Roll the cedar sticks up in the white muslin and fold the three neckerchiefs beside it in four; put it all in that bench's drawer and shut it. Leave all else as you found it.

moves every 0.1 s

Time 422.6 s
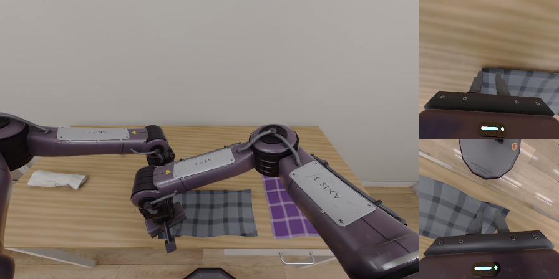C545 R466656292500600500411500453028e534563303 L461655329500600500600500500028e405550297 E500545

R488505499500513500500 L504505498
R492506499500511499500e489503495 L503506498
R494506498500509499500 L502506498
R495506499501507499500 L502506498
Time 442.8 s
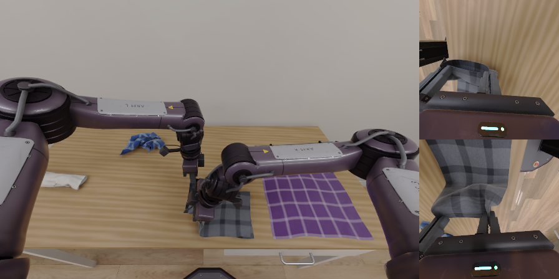C545 R486635301455589506499506400004e590563298 L486635328500598482500518598003e427537305 E500545

R527475499498499512500 L527474500503500500500e519488501
R528479499498499512500 L528478501503500500500e520495502
R528487499498499512500 L528487501503500500500e523500503
R527502499498499511500 L526502501503500501500
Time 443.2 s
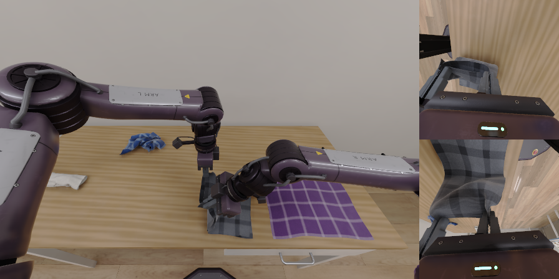C545 R498626301439579503499504400004e612562281 L499626329500599486501514599003e436533306 E500545

R524516500499500509500 L524515502503500501500
R522523500499500507500 L522522502
R521525499499500506500 L520524501502500500500
R521525499499500506500 L519524501503500501500
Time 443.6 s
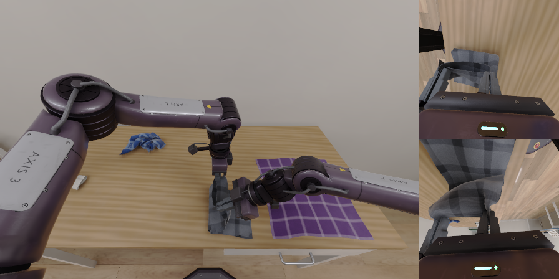C545 R509635302430571503499503400004e621565266 L509635329498599488501512599003e447539307 E500545

R522525498498499506500 L520523501503500501500
R522525498498499507500 L521523501503500501500
R522526499499500507500 L520523501503500501500
R521526499499500506500 L519523501503500501500
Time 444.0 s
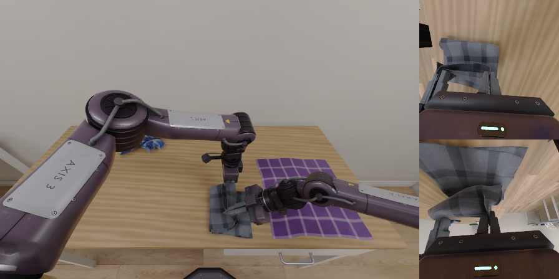C545 R519645302423563502499502400004e625566258 L518645330496600492500508600003e459546307 E500545

R519524498498499505500 L518521501503500501500
R515519498498499504500 L514516500
R509512498499500503500 L509510500
R503506498 L503504500
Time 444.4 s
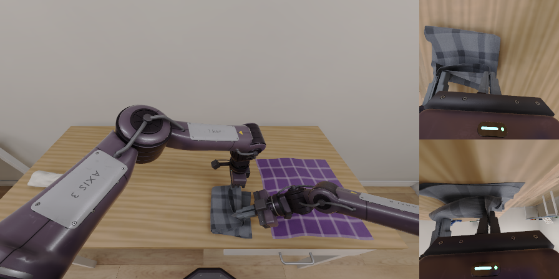C545 R526653303418557501499501400004e625568256 L525653330495600494501506600003e467552304 E500545

R500503497
hold
hold
L499499500501500500500
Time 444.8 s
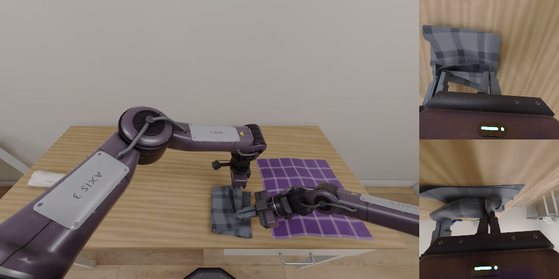C545 R526653303418557501499501400004e625568255 L526653330495600494501506600003e468552304 E500545

hold
R498501497 L497499500
R496501497 L496499500 B500498500
R495501497 L496498500 B500497500
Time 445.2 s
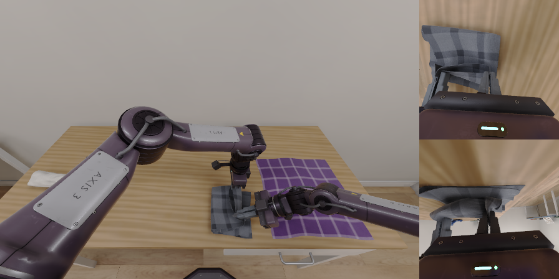C545 R526653303418557502499501400004e625568256 L525654330495600494501506600003e468552304 E500545

R495502497 L496498499 B500497500
R495502497 L494499499 B500496500
R493501497 L492499500 B500495500
R492500497 L492498500 B500494500
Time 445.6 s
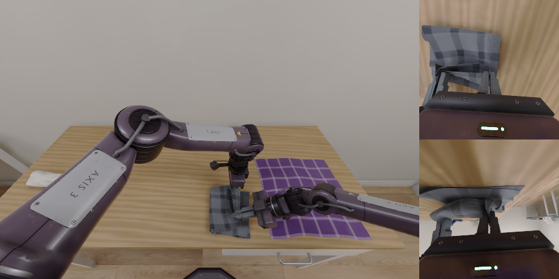C545 R524653303418557501499501400004e625568256 L523654330495600494501506600003e466552305 E500545

R491501497 L492498500 B500494500
R491501498 L492499500e496497502 B500493500
R490501498 L490499500e495495501 B500492500
R489501497e496502510 L489498500e494497503 B500491500
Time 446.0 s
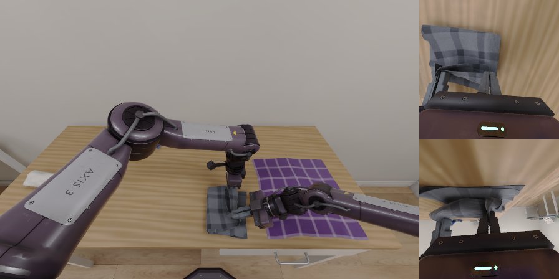C545 R521653303418557501499501400004e624569258 L521653330495600494501506600003e463550306 E500545

R489501497 L489498500 B500490500
R488501497 L488498500 B500490500
R487501497 L487499500 B500489500
R486500497 L486499500 B500489500
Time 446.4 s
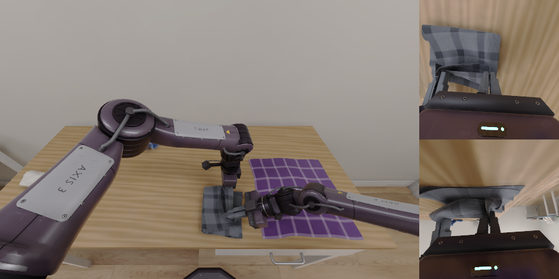C545 R517653303418557501499501400004e623570261 L516654330495600494501506600003e459550307 E500545

R486501497 L486499500 B500488500
R485501497 L485498500 B500487500
R485501497 L485498500 B500486500
R484501497 L485498500 B500486500
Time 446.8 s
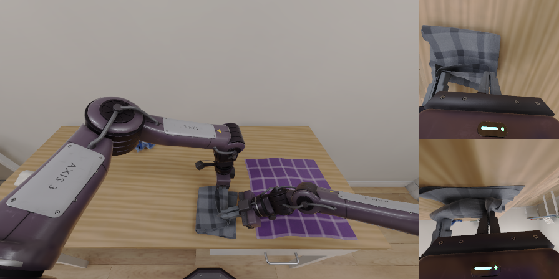C545 R511653303418557501499501400004e621573264 L510654330495600494501506600003e453549308 E500545

R484501497 L484498500 B500486500
R483501497 L483498500 B500486500
R482501497 L483499500 B500485500
R482501497 L483499500 B500484500
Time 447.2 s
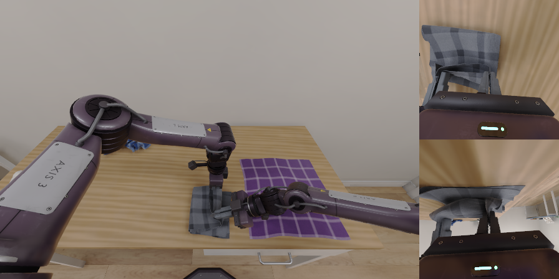C545 R505653303418557501499501400004e618575267 L504654330495600494501506600003e447548308 E500545

R483501497 L483498500 B500484500
R483501497 L483498499 B500484500
R481501497 L482498499 B500484500
R481501497 L481498500e487495499 B500484500
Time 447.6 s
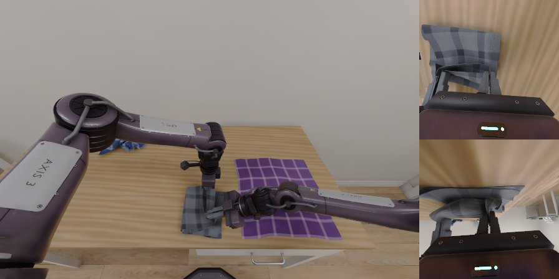C545 R498653303418557501499501400004e614578271 L497653330495600494501506600003e441547308 E500545

R481501497e488505513 L481499500e487495499 B500483500
R481501497 L481499500e486498499 B500483500
R481500497 L482498500e485496498 B500483500
R481501497 L482498499 B500483500
